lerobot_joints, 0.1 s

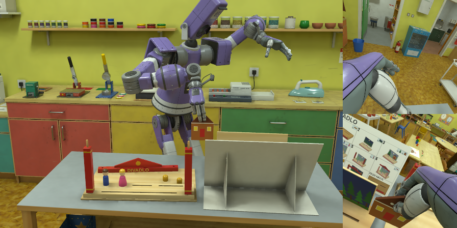R joints 81 58 -61 123 -140 97 -83, 496 -240 262, 10 13 -99, 78 -63 0, 0, tips 15 39 123, 24 53 125, 6 53 125, -10 42 56. L joints 14 121 28 135 67 -64 147, 477 245 513, 64 -40 -66, -53 -85 0, 96, tips 15 12 123, 21 -106 124, 4 -106 125, -13 -107 122. Torso joints 476. Base. Camera 1709 -1170 704, -81 51 -27, 53 85 0
{"right_j1.pos": 80.6, "right_j2.pos": 57.8, "right_j3.pos": -61.0, "right_j4.pos": 123.1, "right_j5.pos": -139.5, "right_j6.pos": 96.6, "right_j7.pos": -83.5, "right_grip.pos": 0, "right_thumb_x.pos": 14.9, "right_thumb_y.pos": 38.7, "right_thumb_z.pos": 123.2, "right_index_x.pos": 24.1, "right_index_y.pos": 52.6, "right_index_z.pos": 125.2, "right_middle_x.pos": 5.9, "right_middle_y.pos": 53.2, "right_middle_z.pos": 124.8, "right_ring_x.pos": -10.3, "right_ring_y.pos": 42.3, "right_ring_z.pos": 56.2, "left_j1.pos": 14.4, "left_j2.pos": 121.4, "left_j3.pos": 28.2, "left_j4.pos": 135.2, "left_j5.pos": 67.0, "left_j6.pos": -64.1, "left_j7.pos": 146.5, "left_grip.pos": 100, "left_thumb_x.pos": 15.0, "left_thumb_y.pos": 12.0, "left_thumb_z.pos": 123.1, "left_index_x.pos": 21.1, "left_index_y.pos": -105.7, "left_index_z.pos": 124.2, "left_middle_x.pos": 4.0, "left_middle_y.pos": -106.2, "left_middle_z.pos": 125.3, "left_ring_x.pos": -12.6, "left_ring_y.pos": -106.9, "left_ring_z.pos": 121.5, "t1.pos": 475.5, "forward.pos": 0.0, "left.pos": 0.0, "turn_left.pos": 0.0}

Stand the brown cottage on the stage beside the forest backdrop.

{"right_j1.pos": 81.2, "right_j2.pos": 54.2, "right_j3.pos": -62.0, "right_j4.pos": 120.6, "right_j5.pos": -140.9, "right_j6.pos": 97.6, "right_j7.pos": -83.2, "right_grip.pos": 0, "right_thumb_x.pos": 21.9, "right_thumb_y.pos": 80.7, "right_thumb_z.pos": 95.5, "right_index_x.pos": 17.2, "right_index_y.pos": 29.2, "right_index_z.pos": 112.4, "right_middle_x.pos": 4.4, "right_middle_y.pos": 31.0, "right_middle_z.pos": 110.6, "right_ring_x.pos": -10.3, "right_ring_y.pos": 42.4, "right_ring_z.pos": 56.1, "left_j1.pos": 14.3, "left_j2.pos": 121.4, "left_j3.pos": 28.2, "left_j4.pos": 135.1, "left_j5.pos": 67.0, "left_j6.pos": -64.1, "left_j7.pos": 146.4, "left_grip.pos": 100, "left_thumb_x.pos": 15.0, "left_thumb_y.pos": 12.0, "left_thumb_z.pos": 123.1, "left_index_x.pos": 21.1, "left_index_y.pos": -105.6, "left_index_z.pos": 124.2, "left_middle_x.pos": 4.0, "left_middle_y.pos": -106.2, "left_middle_z.pos": 125.3, "left_ring_x.pos": -12.6, "left_ring_y.pos": -106.9, "left_ring_z.pos": 121.5, "t1.pos": 475.5, "forward.pos": 0.0, "left.pos": 0.2, "turn_left.pos": 0.0}
